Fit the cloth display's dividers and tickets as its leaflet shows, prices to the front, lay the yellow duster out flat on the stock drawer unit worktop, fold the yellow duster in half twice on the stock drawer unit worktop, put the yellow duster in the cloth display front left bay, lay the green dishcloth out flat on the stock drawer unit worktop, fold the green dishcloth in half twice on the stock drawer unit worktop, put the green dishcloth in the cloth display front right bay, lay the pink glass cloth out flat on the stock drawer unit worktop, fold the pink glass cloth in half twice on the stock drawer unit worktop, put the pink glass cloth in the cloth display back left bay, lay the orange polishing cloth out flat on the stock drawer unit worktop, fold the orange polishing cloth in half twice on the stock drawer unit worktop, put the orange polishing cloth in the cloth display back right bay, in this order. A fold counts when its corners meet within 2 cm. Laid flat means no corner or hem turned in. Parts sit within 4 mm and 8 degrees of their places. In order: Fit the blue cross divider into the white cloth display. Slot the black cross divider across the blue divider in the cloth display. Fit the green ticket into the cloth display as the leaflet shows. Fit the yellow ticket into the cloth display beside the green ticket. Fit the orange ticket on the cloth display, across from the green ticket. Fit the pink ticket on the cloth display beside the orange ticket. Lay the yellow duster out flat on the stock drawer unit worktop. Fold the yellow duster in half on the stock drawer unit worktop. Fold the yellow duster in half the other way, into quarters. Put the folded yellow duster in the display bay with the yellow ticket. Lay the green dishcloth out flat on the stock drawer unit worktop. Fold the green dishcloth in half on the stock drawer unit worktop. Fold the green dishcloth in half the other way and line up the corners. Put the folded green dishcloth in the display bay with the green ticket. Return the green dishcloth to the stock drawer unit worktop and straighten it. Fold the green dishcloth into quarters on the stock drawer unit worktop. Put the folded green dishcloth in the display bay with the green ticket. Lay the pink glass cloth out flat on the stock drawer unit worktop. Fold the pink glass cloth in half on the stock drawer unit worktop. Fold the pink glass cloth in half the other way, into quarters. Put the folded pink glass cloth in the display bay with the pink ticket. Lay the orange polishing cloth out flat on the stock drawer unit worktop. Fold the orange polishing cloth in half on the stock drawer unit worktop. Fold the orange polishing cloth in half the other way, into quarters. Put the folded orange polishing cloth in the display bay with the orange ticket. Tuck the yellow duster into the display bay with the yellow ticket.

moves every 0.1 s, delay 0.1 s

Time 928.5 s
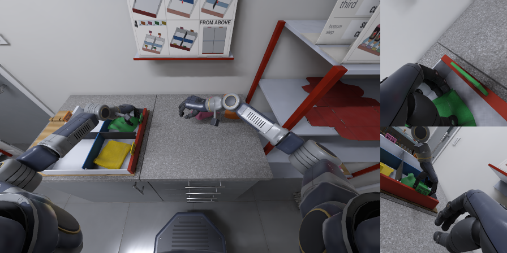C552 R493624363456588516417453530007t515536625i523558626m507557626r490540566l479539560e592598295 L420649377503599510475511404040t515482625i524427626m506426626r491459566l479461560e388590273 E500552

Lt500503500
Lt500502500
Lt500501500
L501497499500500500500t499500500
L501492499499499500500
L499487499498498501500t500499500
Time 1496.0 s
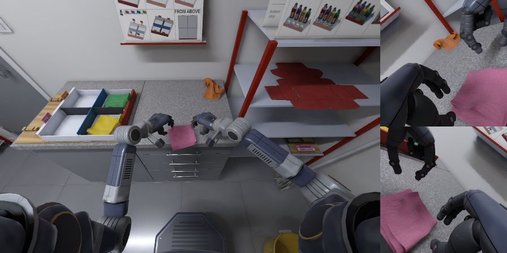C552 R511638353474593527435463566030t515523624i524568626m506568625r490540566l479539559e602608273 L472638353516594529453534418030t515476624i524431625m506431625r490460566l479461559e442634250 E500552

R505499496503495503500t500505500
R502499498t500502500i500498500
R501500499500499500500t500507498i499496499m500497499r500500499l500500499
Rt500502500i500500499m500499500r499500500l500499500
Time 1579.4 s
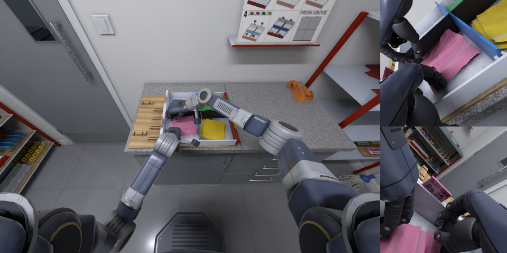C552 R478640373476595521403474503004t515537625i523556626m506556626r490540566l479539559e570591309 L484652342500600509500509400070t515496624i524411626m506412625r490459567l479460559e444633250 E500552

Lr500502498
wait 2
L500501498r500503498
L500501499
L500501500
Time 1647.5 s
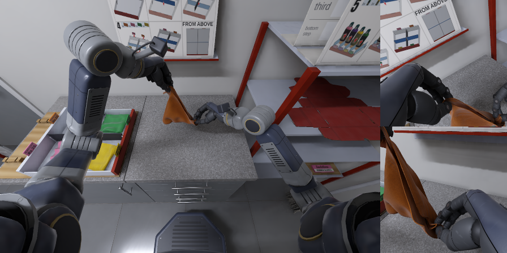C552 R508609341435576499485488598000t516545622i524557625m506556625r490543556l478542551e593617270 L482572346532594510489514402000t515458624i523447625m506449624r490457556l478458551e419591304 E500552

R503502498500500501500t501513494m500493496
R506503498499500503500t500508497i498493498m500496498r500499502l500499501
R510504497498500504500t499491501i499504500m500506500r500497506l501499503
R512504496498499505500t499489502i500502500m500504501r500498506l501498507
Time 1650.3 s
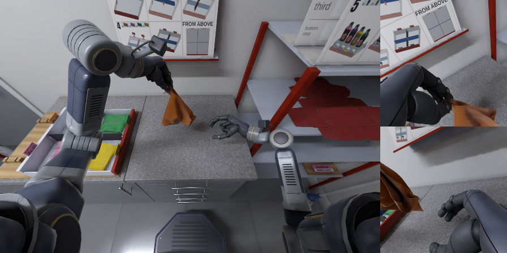C552 R525618336412547491485491599045t515517624i524577626m506577625r490541566l479539560e580629244 L481571346532594510489514402000t515458624i523448625m506449624r490457556l478458551e419591304 E500552

hold
hold
hold
hold
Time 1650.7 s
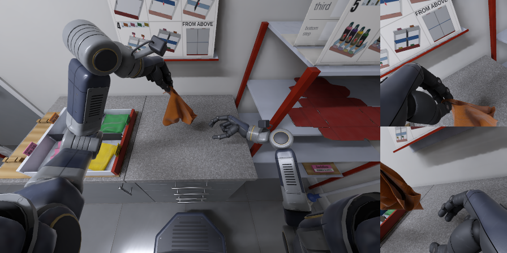C552 R525618336412547491485491599045t515517624i524577626m506577625r490541566l479539560e580629244 L481571346532594510489514402000t515458624i523448625m506449624r490457556l478458551e419591304 E500552

hold
hold
hold
hold
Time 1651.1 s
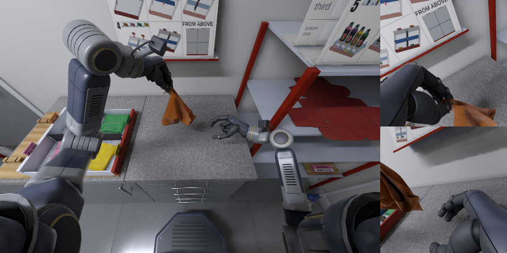C552 R525618336412547491485491599045t515517624i524577626m506577625r490541566l479539560e580629244 L481571346532594510489514402000t515458624i523448625m506449624r490457556l478458551e419591304 E500552

hold
hold
hold
hold
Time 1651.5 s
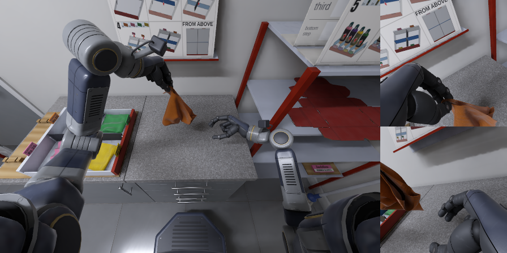C552 R525618336412547491485491599045t515517624i524577626m506577625r490541566l479539560e580629244 L481571346532594510489514402000t515458624i523448625m506449624r490457556l478458551e419591304 E500552

hold
hold
hold
hold
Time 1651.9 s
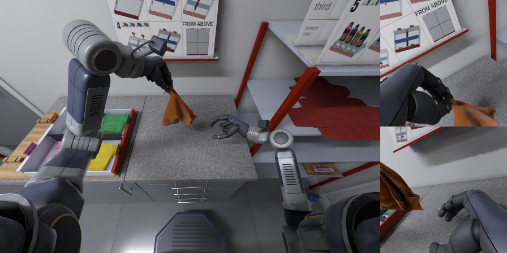C552 R525618336412547491485491599045t515517624i524577626m506577625r490541566l479539560e580629244 L481571346532594510489514402000t515458624i523448625m506449624r490457556l478458551e419591304 E500552

hold
R498504498499501501500
R496507497498503502500i500499500m500499500
R494510496498505503500
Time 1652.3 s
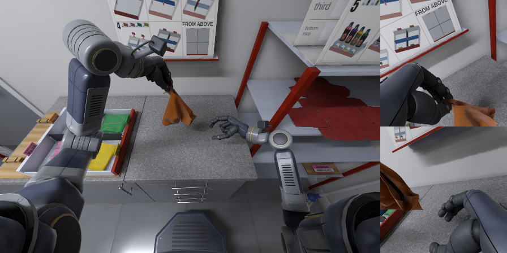C552 R524619336411545492488493599045t515517624i524577626m506577625r490541566l479539560e577630242 L481571346532594510489514402000t515458624i523448625m506449624r490457556l478458551e419591304 E500552

R493512495498507504500t500501500
R493511495498507504500i500499500
R494509497499506503500e429505500
R494509497499505503500t500501500m500499500e420497508
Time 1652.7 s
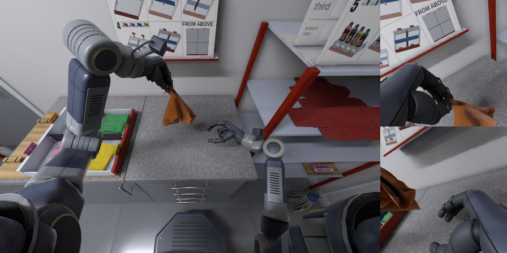C552 R521624336408540501498495600043t515518624i524576626m506576625r490541566l479539560e551634239 L481571346532594510489514402000t515458624i523448625m506449624r490457556l478458551e419591304 E500552

R491511495498505504500e431490505
R491512495498506504500t500502500i500498500m500499500e451487498
R492513495498507504500t500501500i500499500e463487494 L501499498
R494512495498506504500e471488494
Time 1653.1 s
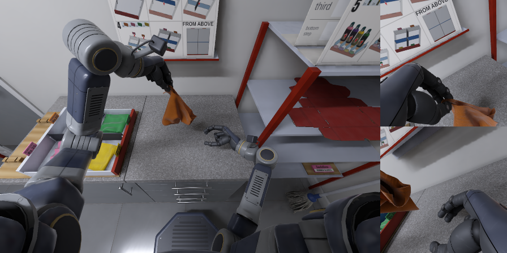C552 R518629334406534509508498600041t515519624i524574626m506575625r490541566l479539560e525628238 L482571346532594510489514402000t515458624i523448625m506449624r490457556l478458551e420591304 E500552

R495509496498504503500
R497505498499503501500
R499502499
R500500499500500500500
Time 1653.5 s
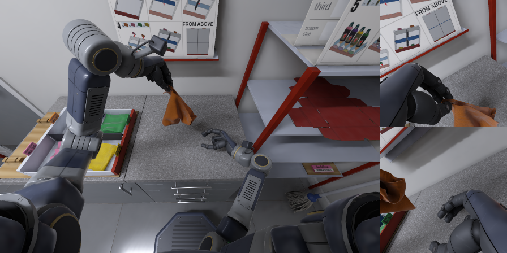C552 R516632334406532513513500599041t515519624i524574626m506575625r490541566l479539560e519625237 L482571346532594510489514402000t515458624i523448625m506449624r490457556l478458551e420591304 E500552

hold
hold
hold
hold
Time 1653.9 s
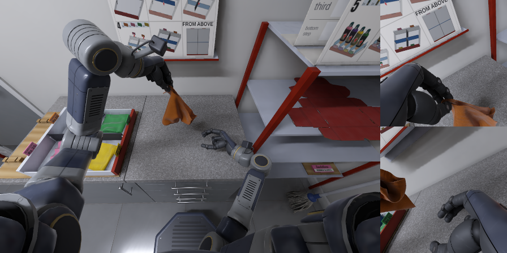C552 R516632334406531512513500599041t515519624i524574626m506575625r490541566l479539560e519626237 L482571346532594510489514402000t515458624i523448625m506449624r490457556l478458551e420591304 E500552

hold
hold
hold
hold
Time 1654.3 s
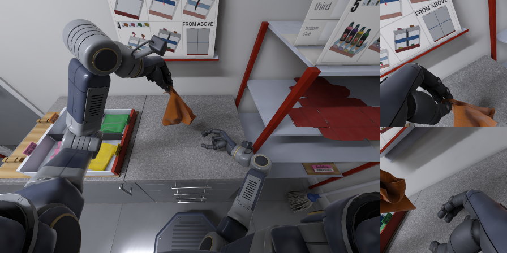C552 R516632334406531512513500599041t515519624i524574626m506575625r490541566l479539560e519626237 L482571346532594510489514402000t515458624i523448625m506449624r490457556l478458551e420591304 E500552

hold
hold
hold
hold
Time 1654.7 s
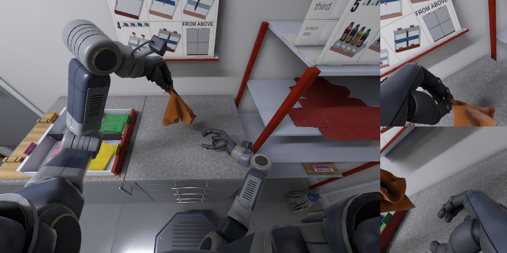C552 R516632334406531512513500599041t515519624i524574626m506575625r490541566l479539560e519626237 L482571346532594510489514402000t515458624i523448625m506449624r490457556l478458551e420591304 E500552

hold
hold
hold
hold
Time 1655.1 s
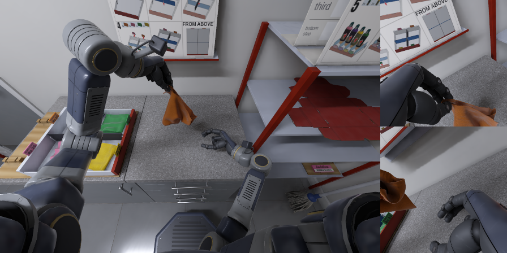C552 R516632334406531512513500599041t515519624i524574626m506575625r490541566l479539560e519626237 L482571346532594510489514402000t515458624i523448625m506449624r490457556l478458551e420591304 E500552

hold
hold
hold
Rm500499500
R500495499 Lt502486495i499508497m500505498
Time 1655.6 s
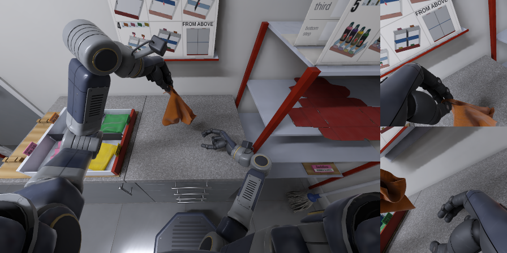C552 R516632334406531512513500599040t515519624i524574626m506575625r490541566l479539560e519626237 L482571346532594510489514402000t515458624i523448625m506449624r490457556l478458551e420591304 E500552

R500489499500501500500i500499500 Lt502489496i499507498m500504499
R501484499t500505499i500497499m500498499r500500499l500501499 Lt501490497i499506498m500503499
R501481499500501501500t500502500i500498500m500498500r500499500l500501500 Lt501491497
R501480500500502501500t500503500i500498500m500498500l500500499 Lt501491497i499505498
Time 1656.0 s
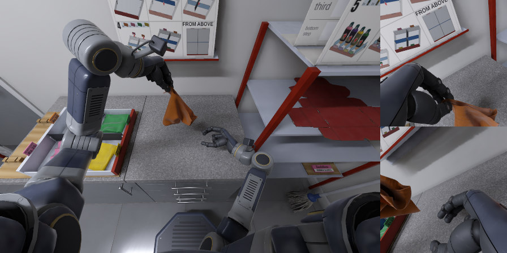C552 R516625334406531513514500599036t515522624i524572625m506573625r490540565l479539559e520626237 L482571346532594510489514402000t515458624i524448626m506449624r490457556l478458551e420591304 E500552

R500479500t500500501r500500501l500500501e500501503 Lt501492497
R500479499500501500500t500503500i500498500m500499500r500500499l500500499
R500479500500502500500t500499500i500499500m500501500r500501500l500500501 Lt500493497
R498479500t499500500m500499500 Li498504498m500502499
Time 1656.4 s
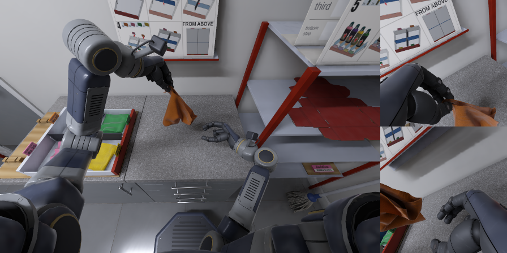C552 R516617334406531515516501599033t515523624i524571625m506572625r490540566l479539559e520626238 L482571346532594510489514402000t515459624i524448625m506449624r490457556l478458551e420591304 E500552

R497480500m500501500r500500501 Lt500493498
R495481500501501500500t500505500i500498500m500498500r500500499l500500499
R493481501t500502500m500498500r500499500l500500499e499500504 Ll500501501
R491481501500501501500t501504500e498500506 Li499505499r500500501
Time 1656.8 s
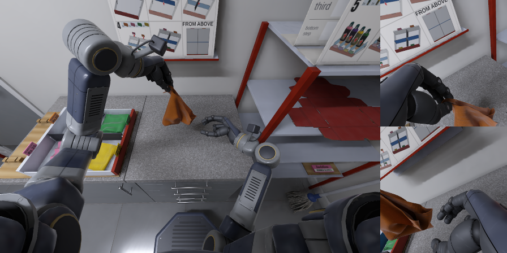C552 R514609335407531517518500598031t515525624i524570625m506571625r490540566l479539560e523627239 L482571346532594510489514402000t515458624i524447625m506448624r490457556l478458551e420591304 E500552

R492481500t500501500i500499500m500498500r500500501
R492481500500501500500t500504499i500498500m500499500r500501500 Ll501500500
R493481501t500499500i500499500m500498500
R493481501500501500500t500504500i500498500r500500499
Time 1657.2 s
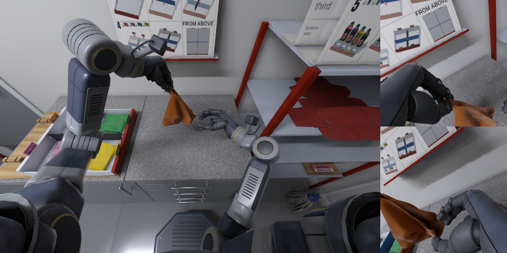C552 R510600336407531518519500598025t515528624i524567625m506569625r490541566l479539559e522627243 L482571346532594510489514402000t515459624i524448626m506448624r490457557l478459552e420591304 E500552

R492483501t500498500i501500500r500499500
R487491502501501500500t500499500i500501500
R484499502i500501500
R486503501
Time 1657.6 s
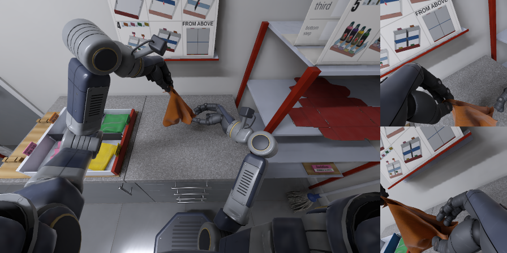C552 R505595337407531519520500598026t515527624i524568625m506568625r490540566l479539559e520626245 L482571346532594510489514402000t515459624i524448626m506448624r490457557l478459552e420591304 E500552

R492503501r500501500
R497502500
hold
hold
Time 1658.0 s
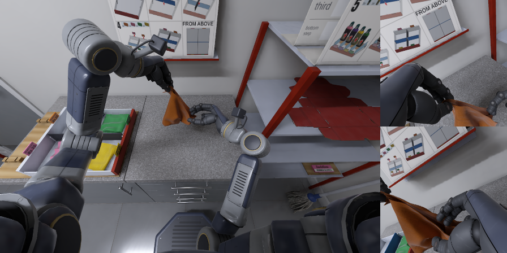C552 R502597337407531520520500598026t515527624i524568625m506568625r490541566l479539559e519626242 L482571346532594510489514402000t515459624i524448626m506448624r490457557l478459552e420591304 E500552

hold
hold
hold
hold
R502499499 L502499498
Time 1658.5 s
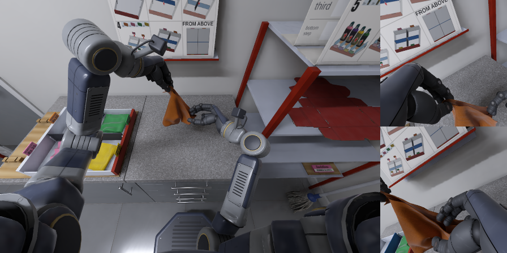C552 R502596337407531520521500598026t515527624i524568625m506568625r490541566l479539559e519626242 L482571346532594510489514402000t515459624i524448626m506448624r490457557l478459552e420591304 E500552

hold
L501499499
hold
R500500499
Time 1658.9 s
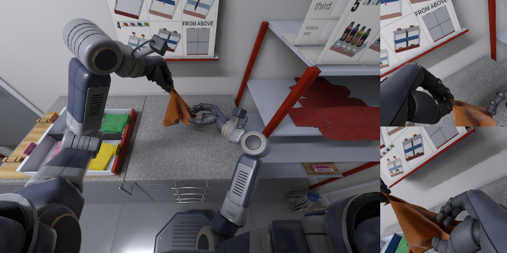C552 R502596338407531520521500598026t515527624i524568625m506568625r490541566l479539559e519626242 L482571346532594510489514402000t515459624i524448626m506448624r490457557l478459552e420591304 E500552

hold
hold
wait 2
R496498500
R491497502m500501500
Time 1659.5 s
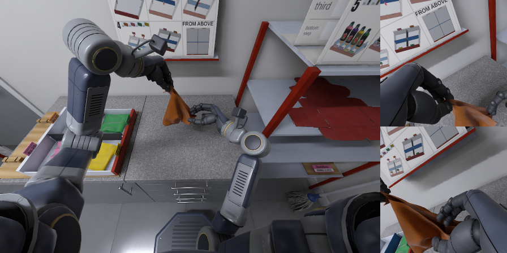C552 R501596338407531520520500598026t515527624i524568625m506568625r490541566l479539559e519626243 L482571346532594510489514402000t515459624i524448626m506448624r490457557l478459552e420591304 E500552

R490499502t500505499i500498499m500498499
R491502502t500503500i500497500m500497500
R492503502t500504499m500498500
R494502502t501510498i499495499m500496499r500500497l500500498
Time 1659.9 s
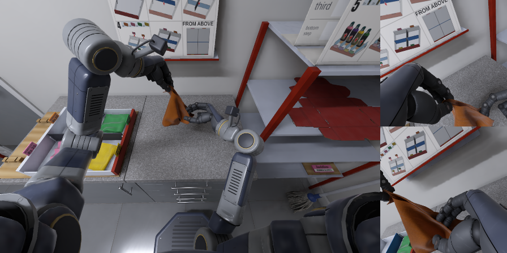C552 R497597339407531519520500598020t515530624i524565625m506565625r490541566l479539559e517625242 L482571346532594510489514402000t515459624i524448626m506448624r490457557l478459552e420591304 E500552

R497501502t500502500i500495500m500496500r500499500l500500501
R500500501t500500501r500500501l500500501
R502500501t499499502i500498501m500497501
R502499501i500496500m500496501
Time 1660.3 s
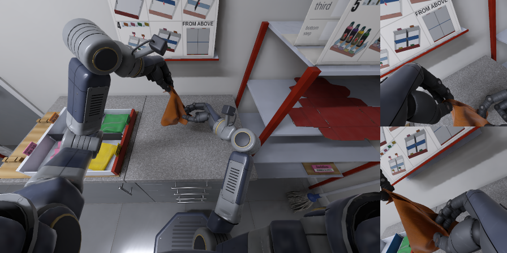C552 R496597341407531520520500598013t515533624i524561625m506561625r490540566l479539560e517624242 L482571346532594510489514402000t515459624i524448626m506448624r490457557l478459552e420591304 E500552

Rt500504500i500496500m500496500
Ri500498499m500499499
Rt501512497i499495499m500496498r500500498l500500498
Rt500504500i500496500m500496500r499500500l501500500
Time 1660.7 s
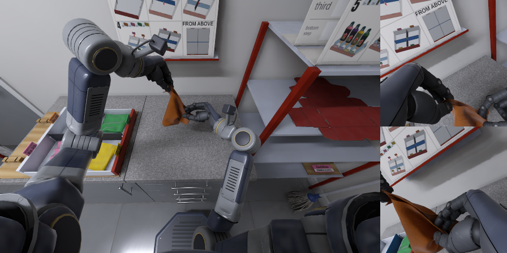C552 R497597341407531520520500598006t515537624i524557625m506558625r490540566l479539560e516624243 L482571346532594510489514402000t515459624i524448626m506448624r490457557l478459552e420591304 E500552

Rt500502501m500497501r500500501
Rt500501501i500496500m500497501r500500501l500500501
Rt500504500i500495500m500496500
Rt500506500i500495500m500495500
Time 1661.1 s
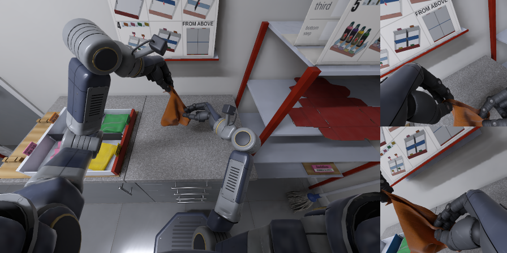C552 R497597341407531520521500598000t515540625i524553626m506554626r490540566l479539560e516624243 L482571346532594510489514402000t515459624i524448626m506448624r490457557l478459552e420591304 E500552

Ri500494499m500495500
Rm500494499
Rt500510497i498494498m500495497
Rt501522492i496489495m499489494r500500497l500500498
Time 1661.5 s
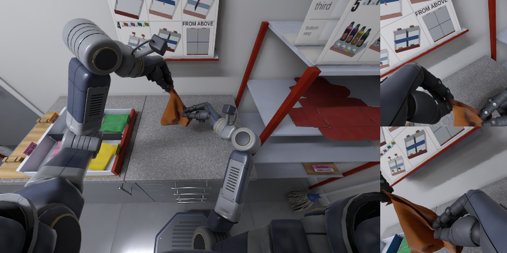C552 R497597341407531520521500598000t515540626i525551626m507552627r490540566l478539560e516624243 L482571346532594510489514402000t515459624i524448626m506448624r490457557l478459552e420591304 E500552

Rt502532487i494485493m498485491l501500497
Rt503533486i494485493m498484491r500500497
Rr500500497l501501497
Ri493488495r500500497
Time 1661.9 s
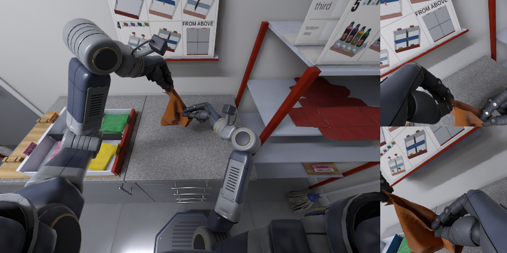C552 R497597341407531520521500598000t515543626i527548625m505551626r490540562l479539556e516624243 L482571346532594510489514402000t515459624i524448626m506448624r490457557l478459552e420591304 E500552

Rr500500497l500500498
Rm500485492r500500497l500500498
Rl500500498
Rr500501497l500501498
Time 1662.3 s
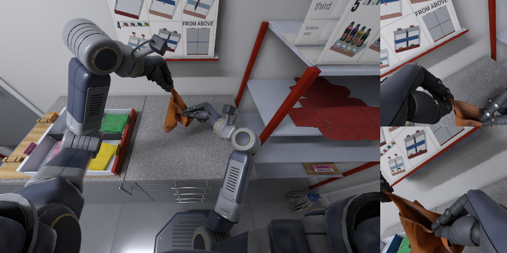C552 R497597341407531520520500598000t515543626i526547625m506551626r490540559l479540553e516624243 L482571346532594510489514402000t515459624i524448626m506448624r490457557l478459552e420591304 E500552

Rl500501498
hold
Rr499501499l500501499
hold
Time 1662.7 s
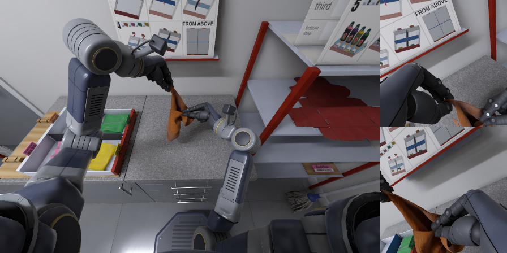C552 R497597341407531520520500598000t515543626i526547625m506551626r490541557l478541552e516624243 L482571346532594510489514402000t515459624i524448626m506448624r490457557l478459552e420591304 E500552

Rr500501499
Rr500502499
hold
hold
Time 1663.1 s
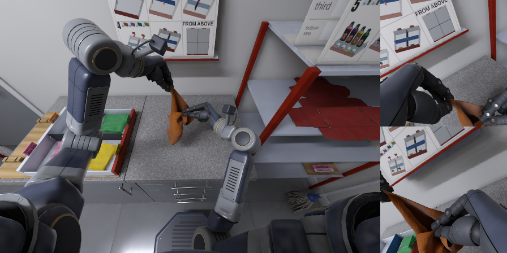C552 R497597341407531520520500598000t515543626i526547625m506551626r490543556l478542551e516624243 L482571346532594510489514402000t515459624i524448626m506448624r490457557l478459552e420591304 E500552

hold
hold
hold
hold
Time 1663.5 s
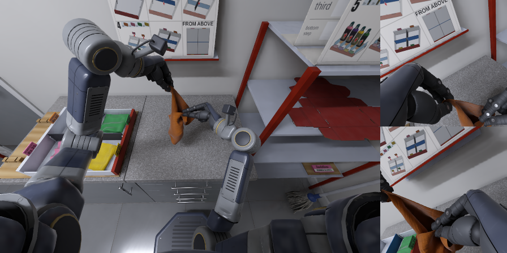C552 R497597341407531520520500598000t515543626i526547625m506551626r490543556l478542551e516624243 L482571346532594510489514402000t515459624i524448626m506448624r490457557l478459552e420591304 E500552

hold
hold
hold
hold
